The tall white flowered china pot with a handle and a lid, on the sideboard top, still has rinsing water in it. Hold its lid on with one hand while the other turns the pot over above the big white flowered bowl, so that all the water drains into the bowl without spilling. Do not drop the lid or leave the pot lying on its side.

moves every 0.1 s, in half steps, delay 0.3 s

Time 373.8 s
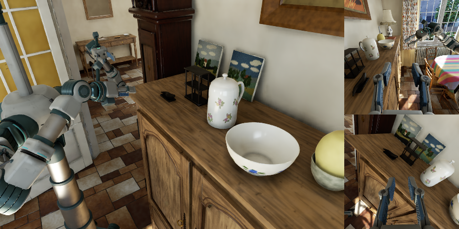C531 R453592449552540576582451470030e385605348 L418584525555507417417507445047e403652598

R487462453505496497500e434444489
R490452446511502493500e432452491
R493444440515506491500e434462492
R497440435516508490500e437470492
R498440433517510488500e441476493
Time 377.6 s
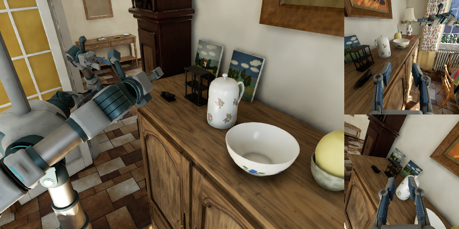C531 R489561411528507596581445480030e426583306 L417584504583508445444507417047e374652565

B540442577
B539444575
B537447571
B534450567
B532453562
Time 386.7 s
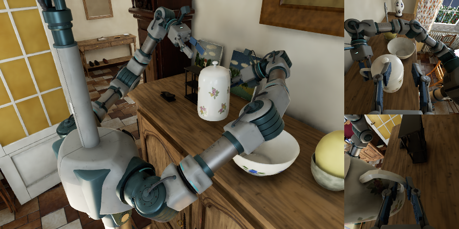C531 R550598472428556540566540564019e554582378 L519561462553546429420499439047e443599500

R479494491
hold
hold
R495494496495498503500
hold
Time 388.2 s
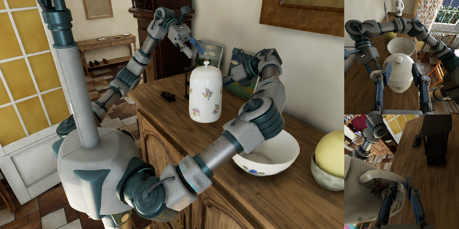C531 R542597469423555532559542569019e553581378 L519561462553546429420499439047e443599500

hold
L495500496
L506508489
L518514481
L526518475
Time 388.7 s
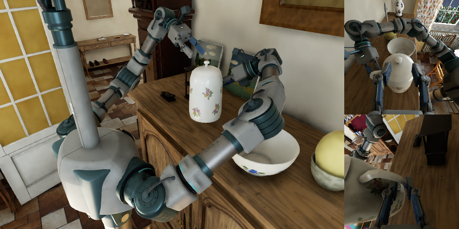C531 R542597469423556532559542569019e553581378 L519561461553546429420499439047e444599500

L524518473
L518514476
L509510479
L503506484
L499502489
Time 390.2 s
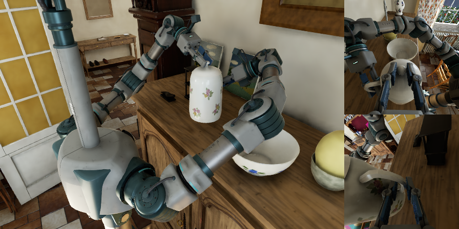C531 R542597469423555532559542569019e553581378 L528567453553546429420499440021e448603498

hold
hold
hold
R497490497500498500500 L493496496503498497500
R498484499503498497500 L494494492507498495500
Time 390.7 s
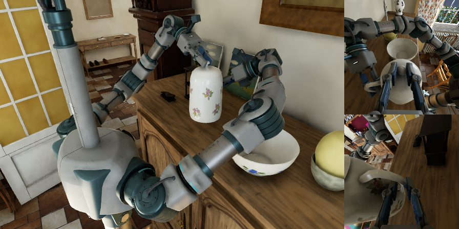C531 R542597469423555532559542569019e553581378 L528567454553546429420499440020e448603498

R503478497507498495500 L495492488509498492500
R507472495509498492500 L498492480513498487500
R513466487515498489500 L501490470517496486500
R518460478516496487500 L506488461520496485500
R525454469518494484500 L512488451522494482500
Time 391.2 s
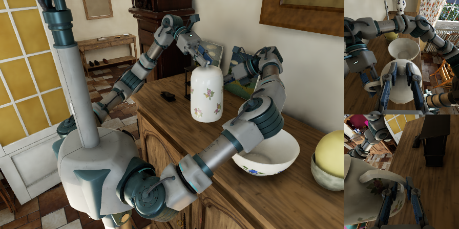C531 R544595469425557534560535572019e553580378 L528566452556548432421506439020e448601498

R528450466521494484500 L517488444524494481500
R532448461521494484500e497490479 L523486441525494482500
R533446460523494485500e497490479 L527486439525494482500
R534446455523496485500e498494477 L528488440524494481500
R534448455521496484500e498498477 L528490440525494482500
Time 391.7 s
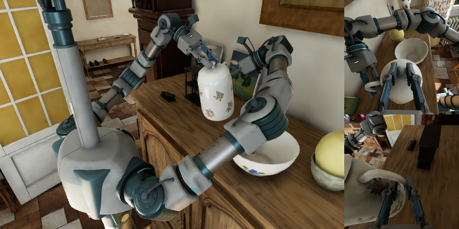C531 R551585463434561544560508580019e553577370 L533564440568550446427532439020e450594493

R532448454522494482500e498498480 L531490443525494482500
R531448456523494485500e500500482 L532492446524494483500
R529456459523496485500e501502477 L529498452523496485500e523486457
R525464461520496485500e502506476 L527502458521496487500
R518474466517496488500e503510477 L524508465519496487500
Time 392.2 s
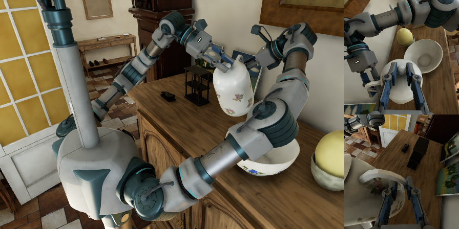C531 R563572452442559556555477581019e554575360 L542561424579549462438558447020e455585483

R514478470516498490500e503510477 L519508474516496487500
R509482476513498490500e502512481 L515510481513498490500
R505484481511498493500e503510487 L511506486511498493500
R501488486508498496500e502508488 L506506492508498496500
R497490487504498498500e501508493 L504504495505498497500
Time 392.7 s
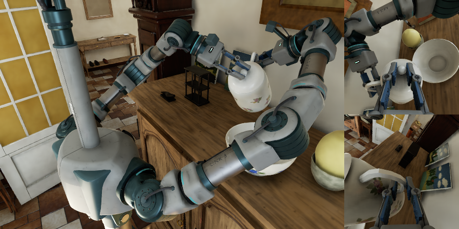C531 R571566443448554566548454575019e555576352 L550563412586544473448575458020e459582476

R494492492501498498500e500506500
Re498502506
hold
hold
R495492493501500498500 L500500503501498498500
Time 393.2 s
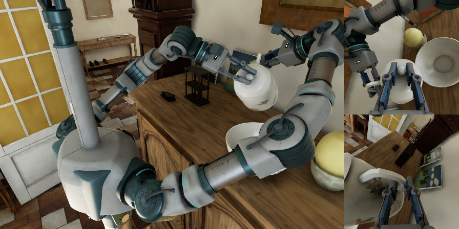C531 R573564440450551570545447572019e556577349 L553565409587543477451579463020e460582474

R499492486505498497500 L505506494505498497500
R503492477511498493500 L511510486509498495500
R509492471515498491500 L515516479512496492500
R514494465519498490500 L522524474516496490500
R516496461521498487500 L524530471519498490500
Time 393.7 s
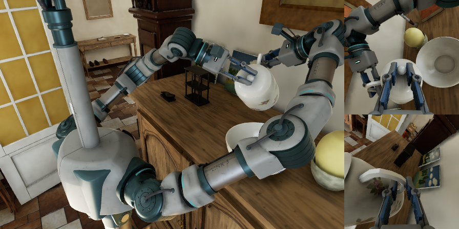C531 R574564439451550571543443570018e557578346 L554566408588542478453581465020e461581472

R515498460524498483500 L523534472521498487500
R509500461526498485500 L519536474521498487500
R504500464523498488500 L512532479517498488500
R497498472520498488500 L506526487516498490500
R492498478516500490500 L499520494515498491500
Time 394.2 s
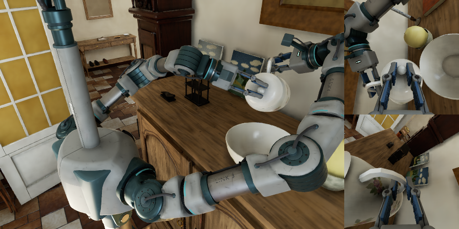C531 R580565430456539581534424555018e559586333 L561574400593535486463591480020e465582466

R490496484512500492500 L497514497511498493500
R488496490508498494500 L494508501507498495500
R488496493507498495500 L495504503505498497500
hold
hold
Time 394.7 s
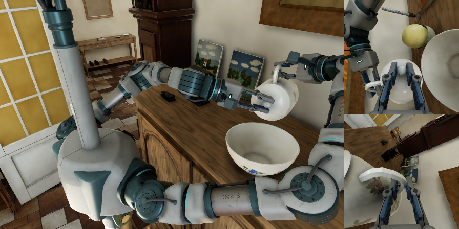C531 R581565424459529587526413541017e560593325 L563581395595528491471595493020e466582464

hold
R491496495503500497500 L492498501
R489496494507500495500 L490500497
R489494491507500495500 L488500493503498497500
R489494491507498495500 L489500491
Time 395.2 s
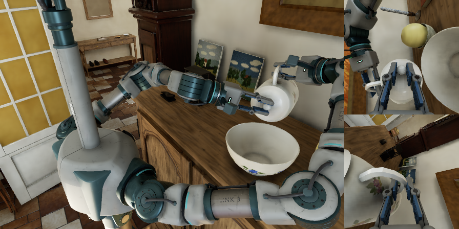C531 R581565423460527587524411539017e560594323 L563582394596528492472596495020e466582464

R491494492507498495500 L491502492505500497500
R491494495507500495500e496512489 L493502496505500497500
R491494498505500497500e495506491 L493500499
Re498504496 L492496501501500498500
hold
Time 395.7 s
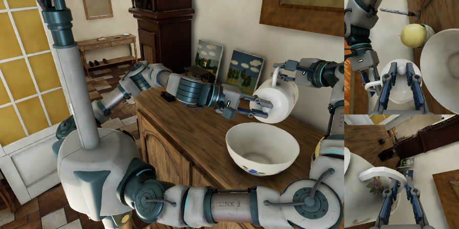C531 R580565421460523589521408533017e560596320 L562584393596526493474597498020e467582463

L493496499
R493494499501500498500
R491492495505500497500 L493500496503500497500
R489492491509500495500 L491502495507500495500
R487492487511500493500 L489504494509500495500
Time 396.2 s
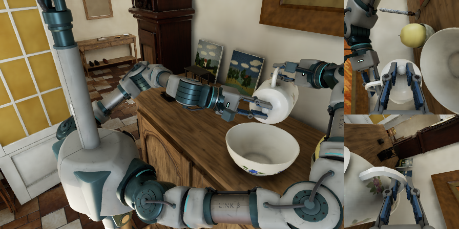C531 R580565421460522589520407532017e560596320 L561584393596526493474597499020e467582463

R487490487511500493500 L489502494508500494500
R488488490511500493500 L491500495507500495500
R486490491511500493500 L491500495508500496500
R486490491511500493500 L493500496509500495500
R486488491511500493500 L491500495508500494500
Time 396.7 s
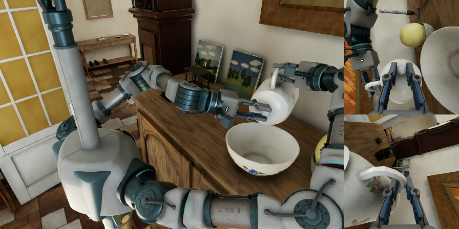C531 R578564419462517591516404525017e559600316 L561586391597522495478597504020e467582463

R488488490511500493500 L493498496507500495500
R489490491509500495500 L493498496507500495500
R488490493509500495500 L491498498507500495500
R488490493509500495500 L491498498507500495500
hold
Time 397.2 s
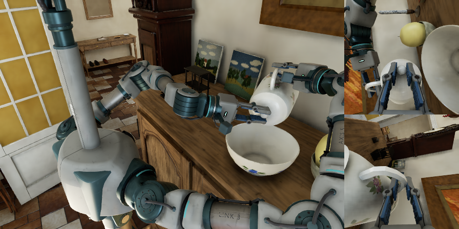C531 R577563416462511592511402517017e559602313 L560587390598519496482598511020e467581462

R491492498503500497500
hold
R494494501
hold
hold
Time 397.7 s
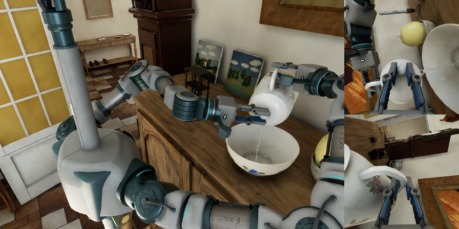C531 R576562415462509592508401513017e558603312 L560587390598517497484598514020e467581461

R493494499
hold
hold
hold
hold
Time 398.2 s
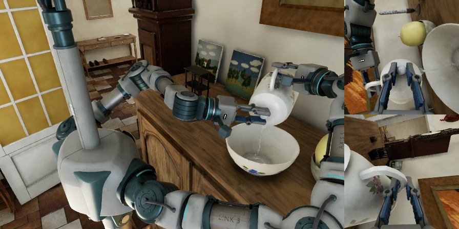C531 R576562415462509592508401513017e558603312 L560587390598517497483598514020e467581461

hold
hold
R491492495505500497500 L493496496503500497500
R488490493509500495500 L491498495505500497500
R489490491509500495500 L491498495507502495500
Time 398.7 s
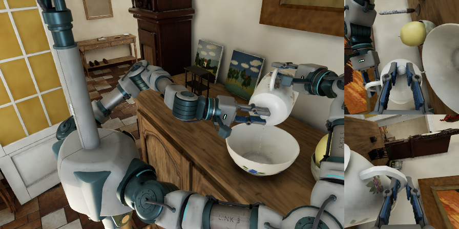C531 R576562415462509592508401513017e558603312 L560587390598517497484598514020e467581461

R489490491509500495500 L491498495507502495500
R488490493509500495500 L493498496507500495500
R488490493509500495500 L493496496507500495500
R488490493509502495500 L493496496507500495500
R488490493509502495500 L493496496507500495500
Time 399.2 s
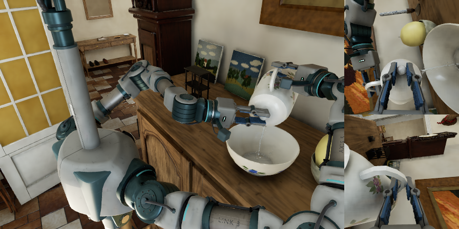C531 R575561413463505593505400507017e558606310 L559588389599515497486597519020e467580461

R486490491509500495500 L493496496509500495500
R488490490511500493500 L493498496509500495500
R488488490511500493500 L493498496508502494500
R488488490511500493500 L493496496508502494500
R485488490514500493500 L491496495509500495500
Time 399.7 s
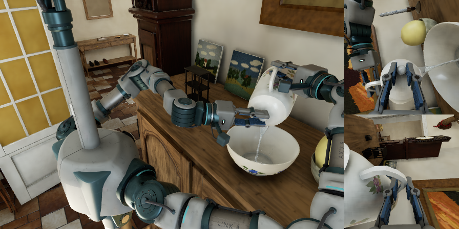C531 R573560411463500593501400501017e557608308 L559589388599511498489596525020e467579460

R485488490514500493500 L491496495511500493500
R486488489514500493500 L491496495511500493500
R485488487514502493500 L491496495511500493500
R485488487515502491500 L491496495510500490500
R485486487515500491500 L493494496510502490500
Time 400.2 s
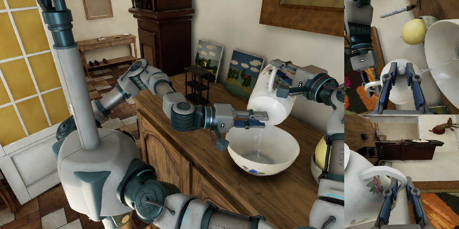C531 R572558408462495593496400493017e556610306 L558589387600507499494595532020e466579459

R486488489512500492500 L493494496511502493500
R486490491512500492500 L493494496509500495500
R488490493511500493500 L493494496507500495500
R489492494509500495500 L493494496507500495500
hold
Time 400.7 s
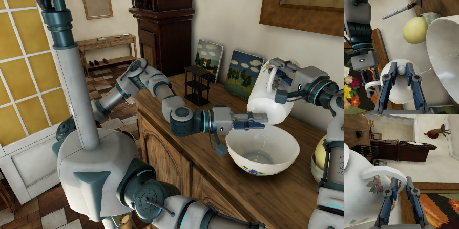C531 R570556404463489592491402484017e555613303 L558590386600502499499592540020e466578457

hold
R493494502
hold
hold
hold
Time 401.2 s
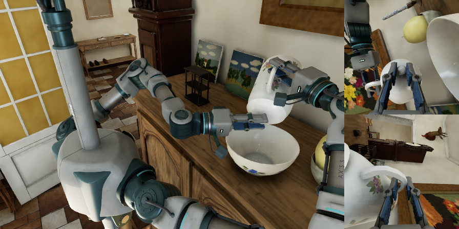C531 R569555403462486592489402481017e555613303 L558590386600500499500590543020e466577457

hold
hold
hold
hold
hold
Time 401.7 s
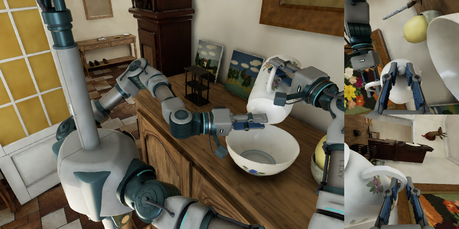C531 R569555403462486592489402481017e555613303 L558590386600500499500590543020e466577457

hold
hold
hold
hold
hold
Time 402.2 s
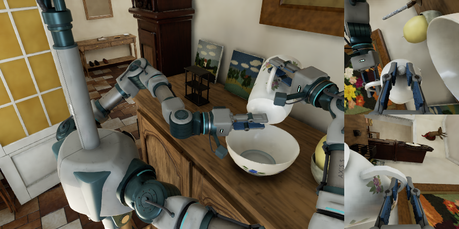C531 R569555403462486592489402481017e555613303 L558590386600500499500590543020e466577457

hold
hold
hold
hold
hold
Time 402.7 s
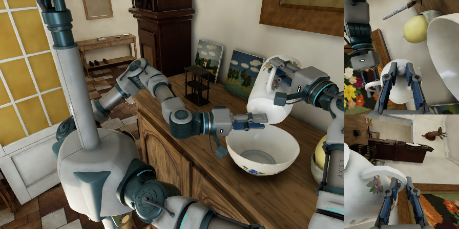C531 R569555403462486592489402481017e555613303 L558590386600500499500590543020e466577457

hold
hold
hold
hold
hold
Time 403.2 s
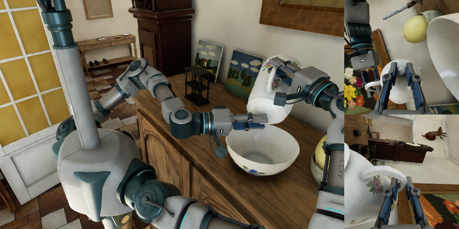C531 R569555403462486592489402481017e555613303 L558590386600500499500590543020e466577457

hold
hold
hold
hold
hold
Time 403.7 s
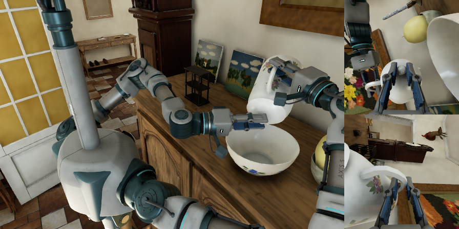C531 R569555403462486592489402481017e555613303 L558590386600500499500590543020e466577457

hold
hold
hold
R498500509500500500500 L496494502497502500500
R503504515493500505500 L498496506492502504500
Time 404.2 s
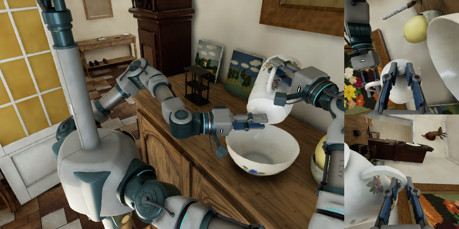C531 R569555403462487592489402481017e555613303 L558590386600500499500590543020e466577457

R507508524488500508500 L500494510486500507500
R511510530484500510500 L501492514484500510500
R515514536479500513500e509476523 L503490515480500512500
R515516538473502517500e508472525 L506490518476500514500
R514516537472502518500e508470528 L504486517473500514500
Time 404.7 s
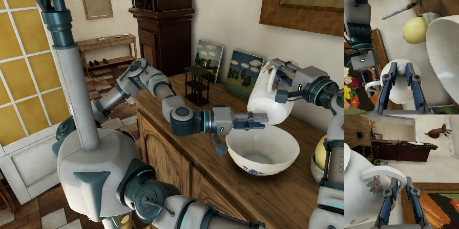C531 R571558406462493592495401490017e557610306 L558589387600505499496594535020e466579459

R513516534471502520500e509474530 L504486517473500514500
R513512531469500519500e509470539 L504482517474498515500
R511508530469500519500e505468538 L506480518476498514500
R511504527468502520500e504464542 L505474519476500514500
R507498526468502520500e505460551 L502470520476500514500
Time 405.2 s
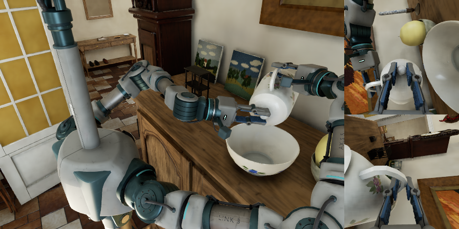C531 R577564417462512592511402517017e559601315 L561587391598519495482598512020e466582463

R500492531468500520500e501458555 L498464524476498514500
R494486536467500522500e498456563 L490458531476498514500
R484484541467502522500e495452569 L481456539476498514500
R476484548465502520500e491456570 L475456547477500515500
R471484551465504520500e489460574 L470454553477502515500
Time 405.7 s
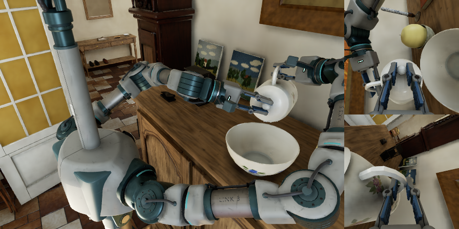C531 R581566426458531585527415544017e560589330 L562580396594531489468594488020e465582466

R468486554467506522500e485464575 L466456557477504515500
R470492553465508523500e483470574 L466462560477506515500
R472496550465510523500e483476574 L468466561477508515500
R473504545468510523500e483484571 L470472561477510515500
R474510544468510526500e483490571 L473478561478510518500
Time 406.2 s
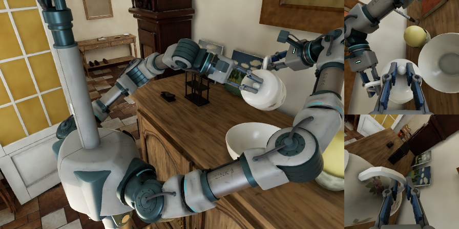C531 R577564440454547575542437565017e557578349 L555568409589541478454583468020e460583476

R476514542468512526500e485496568 L475482562478510518500
R476518542468512526500e485500565 L475488565478512518500
R476526542470514524500e487506559 L475496568479514519500
R476534542471516526500e491512552 L476502571479514522500
R474538541473516527500e493516546 L478508570478516523500
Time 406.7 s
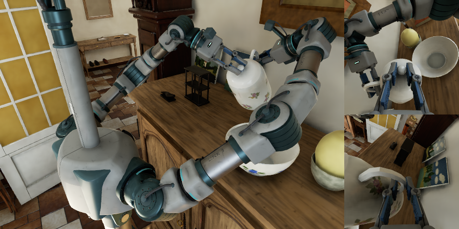C531 R572569454451557566559466574018e553575364 L548561426578547459438565456020e456588484

R474540538473516527500e496518543 L480512569478516523500
R474544535474516528500e499520536 L484518567480516525500
R473550532474516528500e501524530 L485524565481516526500
R474552528476516529500e504526524 L489530561481518526500
R477558522476516529500e506528518 L491536555481516526500
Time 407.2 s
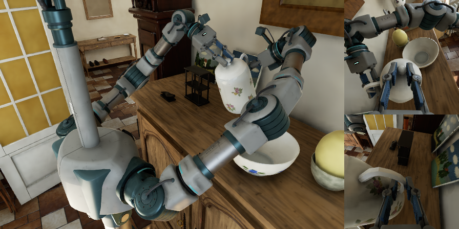C531 R567581466447561559573498568018e553578373 L542562445561550438421541455020e456594488

R476564517477516531500e510532510 L495544547483516527500
R475570508477514531500e515534504 L497552539484514529500
R478572498483510527500e517536498 L498558522487512525500
R484566492485508521500e515534494 L499558507490508518500
R489550491e511528499 L496546499497504510500
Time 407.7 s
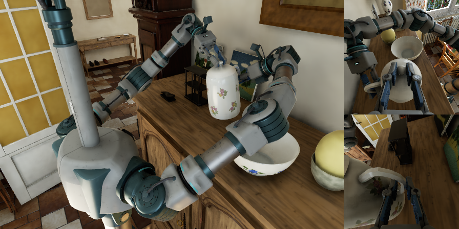C531 R562599474441558555579529554018e556584374 L541572461538548421408512463020e460595483

R492526494495500506500e506518505 L493528496
R493512496e501514511 L488516498500500500500
R491504498e498512512 L487510500
R493500499497500503500e498510512
Re500506510
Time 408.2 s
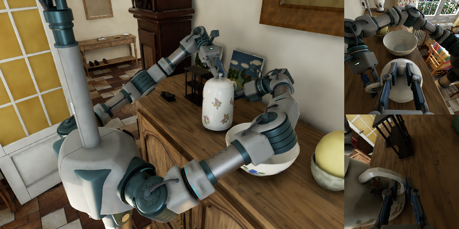C531 R560614474437556554577542547018e560588371 L543584464529547416406499467020e462601484

hold
hold
hold
hold
hold
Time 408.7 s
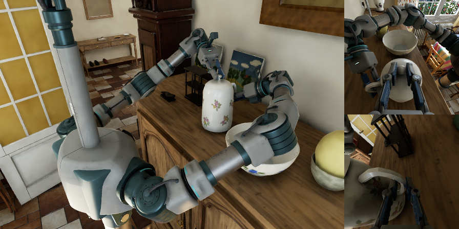C531 R560615473437555554577542548018e560589371 L542585464529546416406499467020e462602485

hold
hold
hold
hold
hold
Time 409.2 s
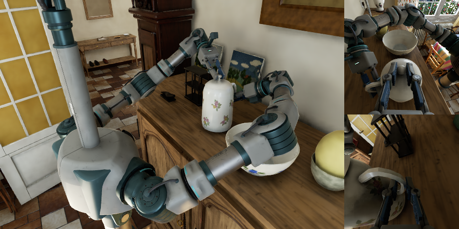C531 R560615473437555554577542548018e560589371 L542585464529546416406499467020e462602485

hold
hold
R495498493505500504500 L493504484507500501500
R493502489513500500511 L493506474513500500530
L494506479510500500500
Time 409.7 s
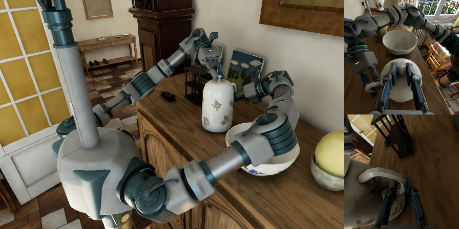C531 R560615473437555554577542548018e560589371 L542585464529546416406499467020e462602485

R494500498502500501500
R496496502
hold
hold
R495496496 L493496496
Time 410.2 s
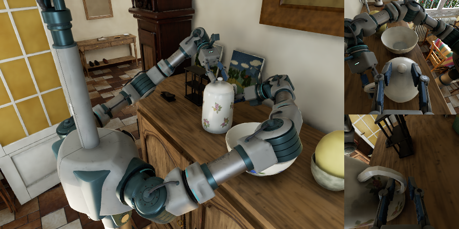C531 R560616472437552558578538550030e562590367 L542586460529552419406500467050e462602485

R503490490 L492492501
R511484483 L490490510
R522474474 L486486517
R530468467 L481480523
R537458461e496494502 L466472526498496496500
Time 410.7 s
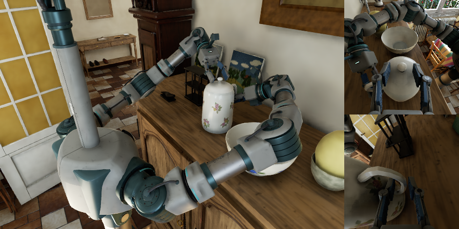C531 R561615471437552558577539550030e562590366 L542585461529551419406500467050e462601485

R540452455 L447466524498492493500
R530446460501502498500 L429464517495490491500
R520442467501504498500 L420464506492488488500
R510444472503506497500 L414468497492486488500
R505446475504506498500 L415472490490486490500
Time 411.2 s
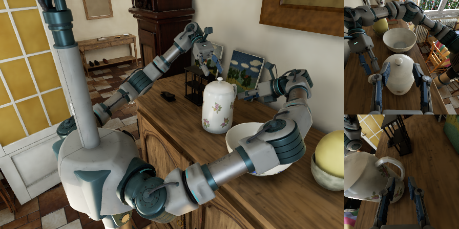C531 R572605461437551558578539550030e561588362 L534578467534550420407503463050e454603493

R502450481504506498500 L426476486490488490500
R501458486503506500500 L439480486492490491500
R498470490503504500500 L455484489494492492500
R498478493 L468490492495494493500
R498486496 L481494495497498497500
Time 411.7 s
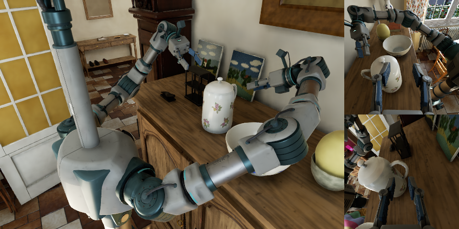C531 R575591455441550563581536547030e560584358 L514572465549540422414510451050e438614507

hold
hold
hold
hold
L496496499
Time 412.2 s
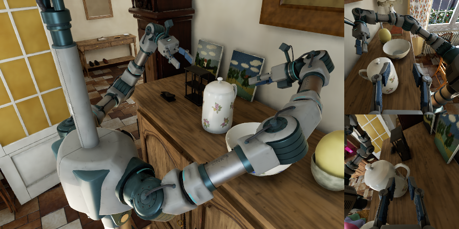C531 R576588453442550564581536546030e559584358 L508570463553536423416511447050e434616509

hold
hold
L496498499
hold
hold
